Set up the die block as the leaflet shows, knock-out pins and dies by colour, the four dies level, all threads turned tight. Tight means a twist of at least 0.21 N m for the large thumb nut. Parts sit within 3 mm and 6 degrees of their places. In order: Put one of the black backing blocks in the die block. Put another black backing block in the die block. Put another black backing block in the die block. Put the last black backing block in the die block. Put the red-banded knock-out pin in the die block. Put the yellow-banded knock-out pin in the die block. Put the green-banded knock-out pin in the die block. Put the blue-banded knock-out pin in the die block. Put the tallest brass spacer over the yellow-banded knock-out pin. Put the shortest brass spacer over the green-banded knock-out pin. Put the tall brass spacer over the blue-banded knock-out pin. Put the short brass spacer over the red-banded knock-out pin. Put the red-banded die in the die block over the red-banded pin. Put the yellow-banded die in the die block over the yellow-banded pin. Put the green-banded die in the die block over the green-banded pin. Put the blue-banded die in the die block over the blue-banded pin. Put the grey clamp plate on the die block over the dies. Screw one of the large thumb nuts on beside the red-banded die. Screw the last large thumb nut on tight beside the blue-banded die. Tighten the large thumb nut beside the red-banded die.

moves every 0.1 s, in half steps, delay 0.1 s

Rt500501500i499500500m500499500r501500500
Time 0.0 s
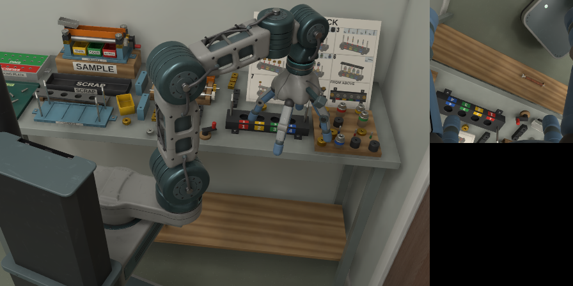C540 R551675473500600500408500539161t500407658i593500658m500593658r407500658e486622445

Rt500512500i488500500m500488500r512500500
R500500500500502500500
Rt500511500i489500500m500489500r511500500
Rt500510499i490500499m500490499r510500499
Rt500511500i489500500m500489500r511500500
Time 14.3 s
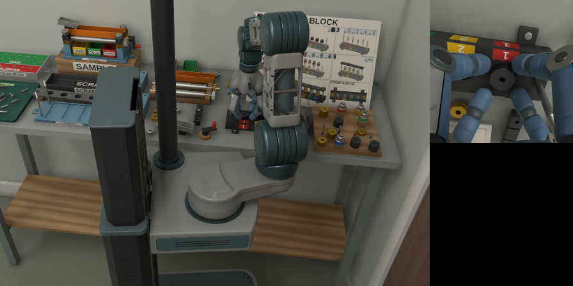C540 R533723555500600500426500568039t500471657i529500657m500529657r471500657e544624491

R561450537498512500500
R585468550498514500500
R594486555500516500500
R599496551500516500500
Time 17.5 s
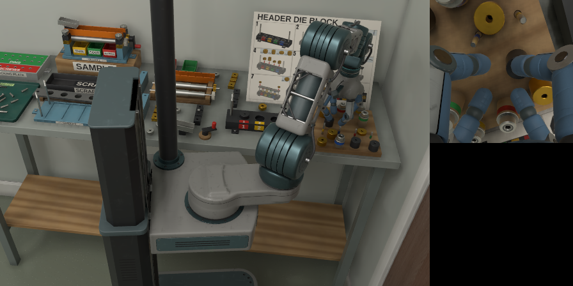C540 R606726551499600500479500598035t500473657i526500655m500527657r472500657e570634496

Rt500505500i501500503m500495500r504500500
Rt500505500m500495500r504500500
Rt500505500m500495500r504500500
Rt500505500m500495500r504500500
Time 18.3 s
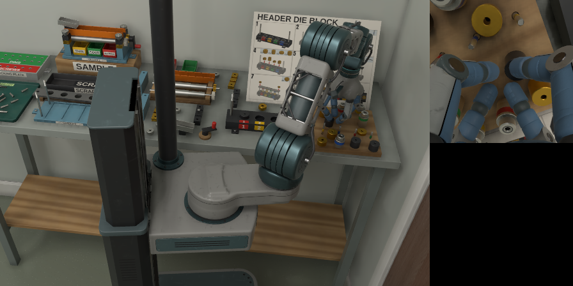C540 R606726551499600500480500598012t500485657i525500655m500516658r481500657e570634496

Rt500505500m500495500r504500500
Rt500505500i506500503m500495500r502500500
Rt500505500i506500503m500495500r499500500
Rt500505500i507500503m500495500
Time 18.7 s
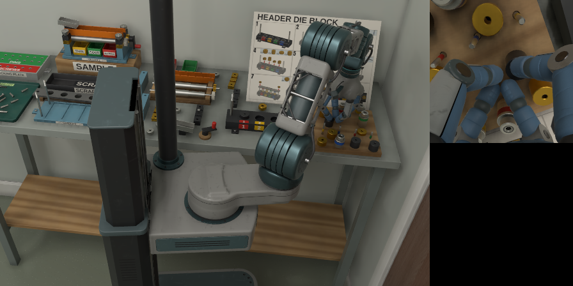C540 R606726551499600500480500598001t500491658i527500654m500511658r485500657e570634496

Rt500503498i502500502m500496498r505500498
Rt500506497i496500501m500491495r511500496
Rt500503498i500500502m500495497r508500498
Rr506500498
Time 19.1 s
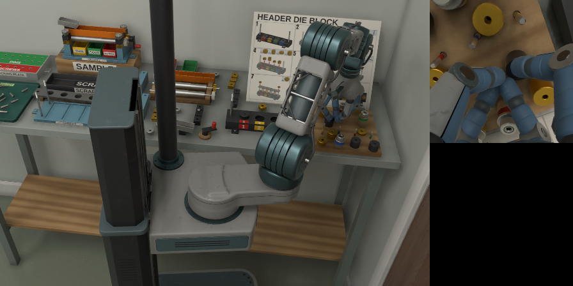C540 R606726551499600500480500598000t500493657i526500653m500508657r486500657e570634496

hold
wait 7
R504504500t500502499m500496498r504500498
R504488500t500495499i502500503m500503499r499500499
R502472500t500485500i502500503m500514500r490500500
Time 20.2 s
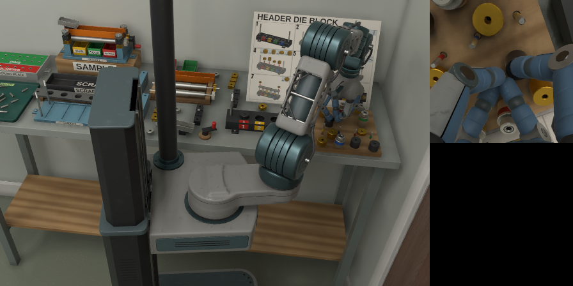C540 R607726551499600500481500598000t500492658i527500655m500509658r486500657e570633496

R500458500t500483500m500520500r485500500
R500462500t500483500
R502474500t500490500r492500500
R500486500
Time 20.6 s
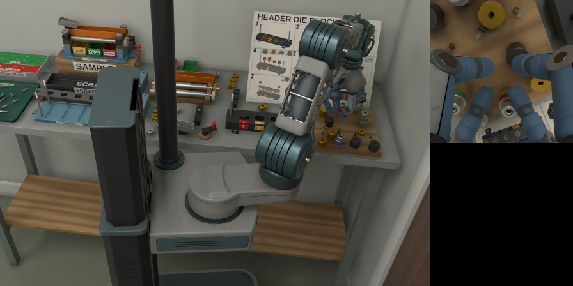C540 R607718551500600500480500598036t500473657i529500657m500527658r472500657e568632494

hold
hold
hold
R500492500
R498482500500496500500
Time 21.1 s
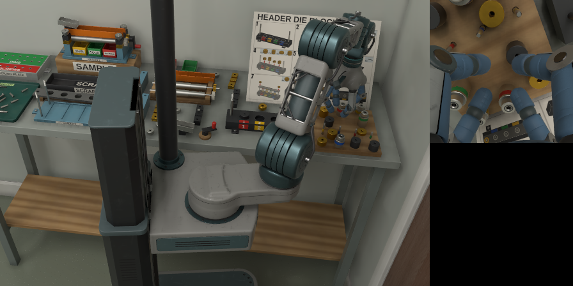C540 R606717551500600500480500598039t500471657i529500657m500529658r471500657e568631494

R494474500500478500500
R488470501500458502500
R480470501500448502500
R476476502500448500500
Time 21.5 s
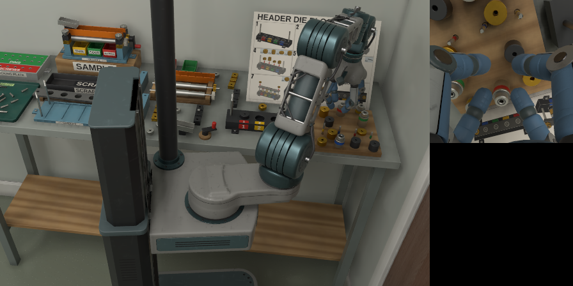C540 R605711552500600500460500592039t500471657i529500657m500529658r471500657e566630492

R478500502500448500500
R484526501500450500500
R492540499500470500500
R496542500500490500500
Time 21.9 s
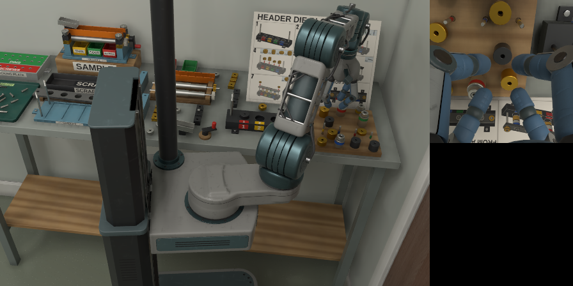C540 R600713552500600500430500571039t500471657i529500657m500529658r471500657e565630492

R498544500
R500544500
R500540498
R500536498t500505500i496500500m500495500r505500500
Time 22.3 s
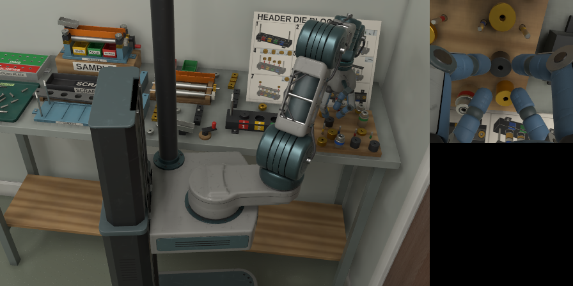C540 R600722552500600500428500570039t500471657i529500657m500529658r471500657e567632494

R500530500
R500524500t500505500i496500500m500495500
R500512500t500505500i496500500m500495500r505500500
Rt500505500i496500500m500495500r505500500
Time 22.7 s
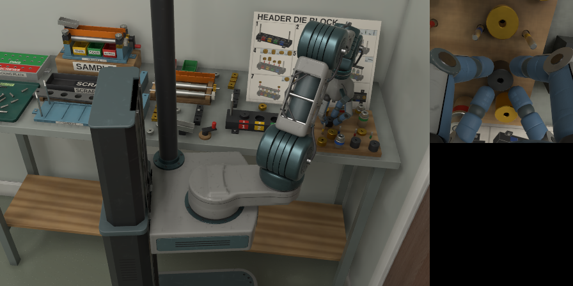C540 R600729552500600500429500570029t500476657i525500657m500524658r476500657e568633495

Rt500499500i496500500m500495500r505500500
Rt500499500i496500501m500500499r500500499
Rt500504499i497500499m500495498r505500498
Rt500509497i491500496m500489495r511500495
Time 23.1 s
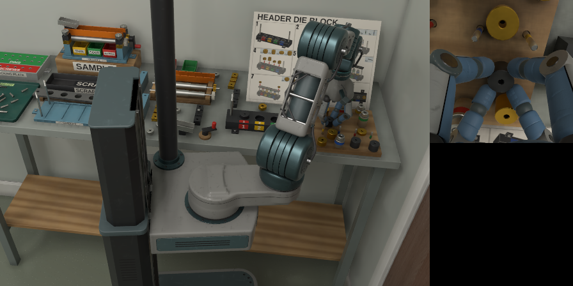C540 R600728552500600500429500570027t500477658i522500658m500522658r477500658e567633495

R500496500t500510496i490500494m500487494r513500494
R500474500r512500495
R500446500
R500420500
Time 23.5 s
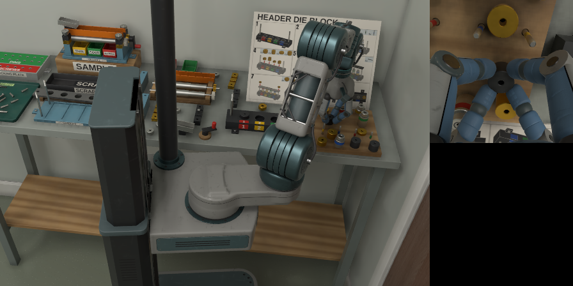C540 R600723552500600500429500570024t500478657i521500657m500521657r478500657e566631493

R496408502m500487494r512500494
R481408511t500509496i489500495m500486494r514500494
R460420521t500510495i487500494m500484492r515500492
R437454534t500511495r516500492
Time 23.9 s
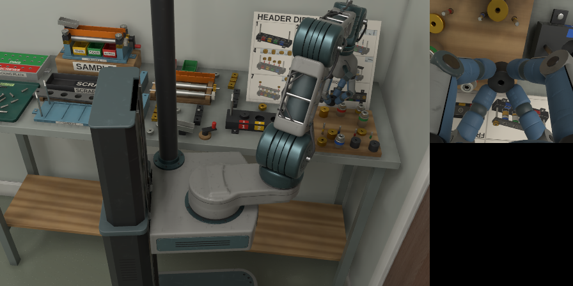C540 R596704554500600500429500570024t500479657i521500657m500521657r478500657e562628491

R419490540e479500514
R411514540
R410524529500502502500
R407530515
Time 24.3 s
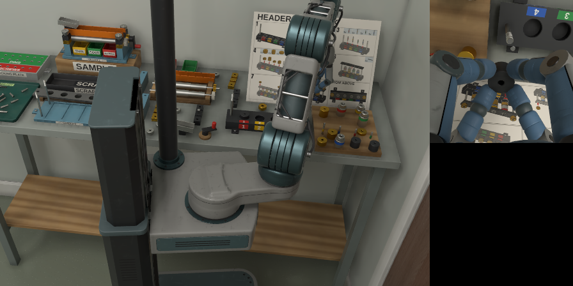C540 R577705562500600500429500570024t500479657i521500657m500521657r479500657e557628494

R406530501
R407528483
R408528473
R416532468
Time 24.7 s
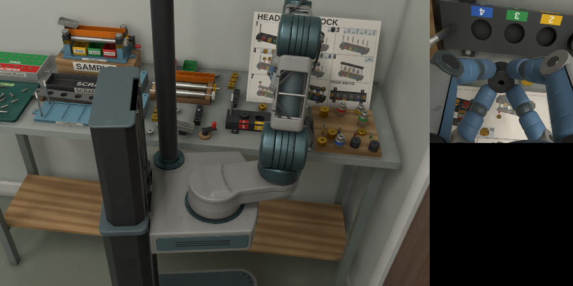C540 R557712559500600500429500571024t500479657i521500657m500521657r479500657e551626490

R424536468
R445536478
R469532488
R488520493
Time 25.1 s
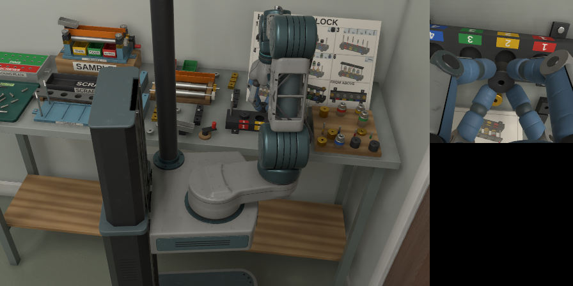C540 R545720554500600500429500571024t500479657i521500657m500521657r479500657e548625488

hold
R500500500
Ri487501494m501484492r516501493
Ri487501494m501483492r516501493
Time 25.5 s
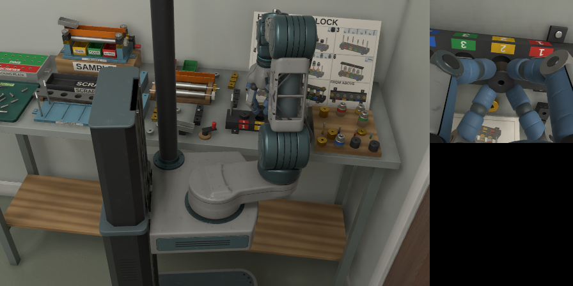C540 R545721554500600500429500571024t500479657i521500657m500521657r479500657e548625488

Ri487501494m501483492r516501492
R500502500i487501494m501484492r516501492
R500512500i488501494m501484492r516501492
R500520500i488502494m501483492r516502492
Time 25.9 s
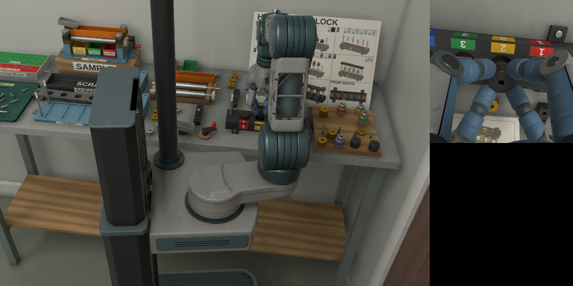C540 R545722554499600500429500571024t500479657i521500657m500521657r479500657e548625489

R502524500i488502494m501483492r516502492
R502524500i488502495m501483492r516502492
R500520500i488502495m501483492r516502492
R498512500i488502495m501483492r516502492
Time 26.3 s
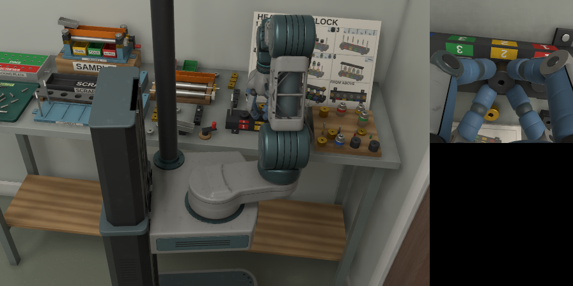C540 R545727554499600500429500571024t500479657i522500657m500521657r479500657e548626492

R500504500i488502494m501483492r516502492
Ri488502494m501483492r516502492
Ri488502494m502483492r516502492
Ri488502495m502483492r516502492
R500500500500502500500t500505498i494501498m501491497r508501497
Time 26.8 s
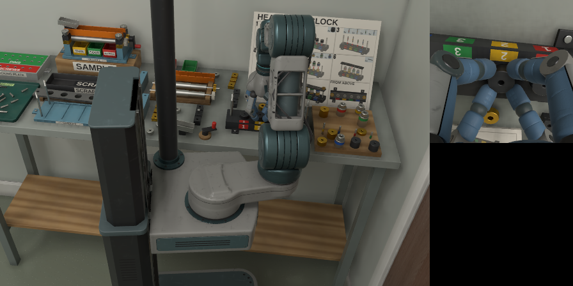C540 R545728554499600500429500571024t500479657i521500657m500521657r479500657e548626492

Rt500499500i501500500m500499500r501500500
R500500500500502500500t500498500i502500500m500502500r498500500
Rt500496500i504500500m500504500r496500500
Rt500494500i506500500m500507500r493500500
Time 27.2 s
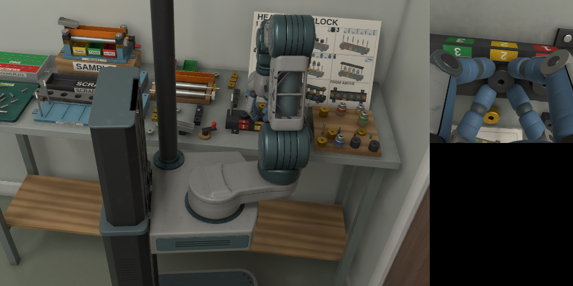C540 R545728554499600500430500572027t500476658i524500657m500523658r477500658e548626492

Rt500494500i506500500m500508500r493500500
Rt500496500i503500500m500507500r493500500
Ri501500500r495500500
R500484500m500501500
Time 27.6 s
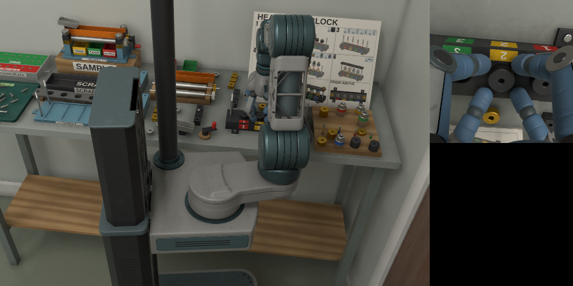C540 R545728554499600500430500572040t500471657i529500657m500530658r470500657e548626492

R500458500500498500500m500499500r501500500
R511442487t500501500m500498500
R534440468500502500500
R558454450500504500500
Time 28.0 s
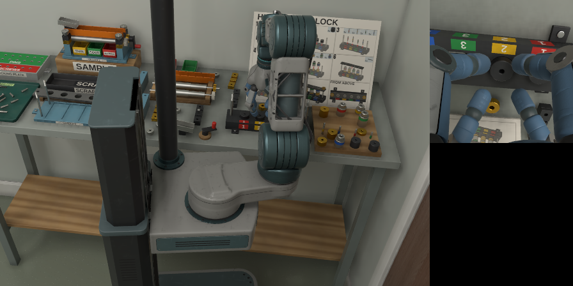C540 R546719552500600500430500571040t500471657i529500657m500530658r470500657e549624484

R573474439500504500500r501500500
R579490434498504500500
R581496434498504500500
R587498440500504498500
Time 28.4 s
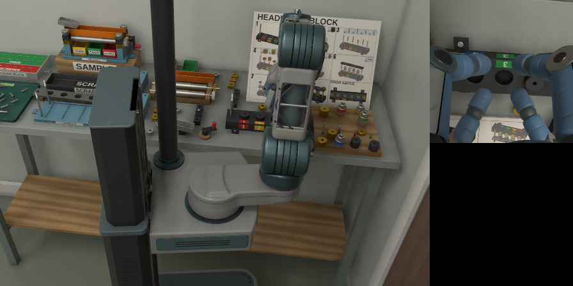C540 R563713539499600500432500573039t500471657i529500657m500529658r471500657e552623471

R592500449500504498500
R595498459500504500500
R599498469498504500500
R602498477498504498500
